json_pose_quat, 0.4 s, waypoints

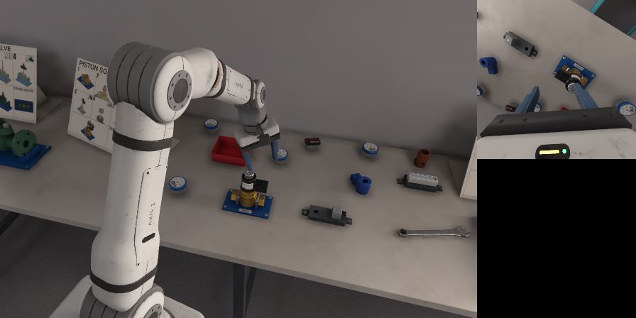R 575 -67 196, 10 -17 -98, -69 70 -19, 70. Base. Camera -113 -298 849, 68 30 -67, 41 -91 1
{"arm": {"position": [0.575, -0.067, 0.196], "rotation": [0.016, -0.376, 0.921, -0.098], "gripper": 0.070}, "base": [0.000, 0.000, 0.000]}

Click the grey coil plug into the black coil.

{"arm": {"position": [0.597, -0.169, 0.159], "rotation": [-0.079, -0.536, 0.813, -0.212]}}
